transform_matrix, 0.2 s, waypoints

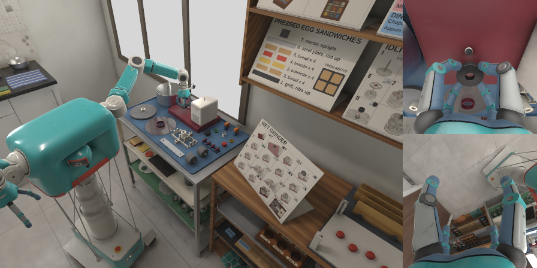R 315 -368 335, 0 0 -100, 0 100 0, 126, tips 0 -73 123, 72 0 123, 0 72 123, -72 0 123. L 158 739 92, 1 -1 -100, 87 49 0, 43, tips 0 28 122, 28 0 122, 0 -28 123, -29 0 123. Base. Camera 1061 -451 1035, -42 66 -63, 84 54 0
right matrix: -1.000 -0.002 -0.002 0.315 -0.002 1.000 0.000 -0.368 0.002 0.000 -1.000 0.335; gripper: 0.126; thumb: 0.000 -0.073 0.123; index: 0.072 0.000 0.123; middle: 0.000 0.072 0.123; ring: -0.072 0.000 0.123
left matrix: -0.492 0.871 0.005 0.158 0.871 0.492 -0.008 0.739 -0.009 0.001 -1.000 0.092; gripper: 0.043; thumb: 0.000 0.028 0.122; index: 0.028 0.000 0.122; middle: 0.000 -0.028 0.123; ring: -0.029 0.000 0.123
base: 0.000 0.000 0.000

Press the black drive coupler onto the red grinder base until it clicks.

right matrix: -1.000 -0.002 -0.002 0.314 -0.002 1.000 0.000 -0.368 0.002 0.000 -1.000 0.335
left matrix: -0.492 0.870 0.007 0.158 0.870 0.492 -0.004 0.739 -0.007 0.004 -1.000 0.080; gripper: 0.028; thumb: 0.000 0.006 0.112; index: -0.002 0.000 0.107; middle: 0.000 0.003 0.106; ring: 0.003 0.000 0.106
base: 0.000 0.000 -0.001
